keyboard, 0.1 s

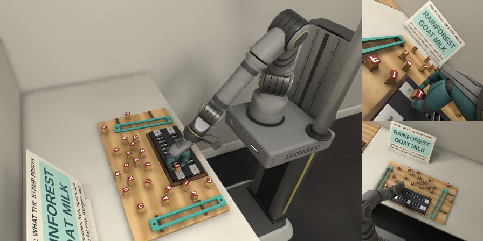R 19 703 620, -1 100 1, -92 -1 -38, 16, tips 12 20 104, 13 59 105, 6 37 59. Base. Camera 754, 3 63 77, 100 -5 0

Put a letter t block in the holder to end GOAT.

> r7
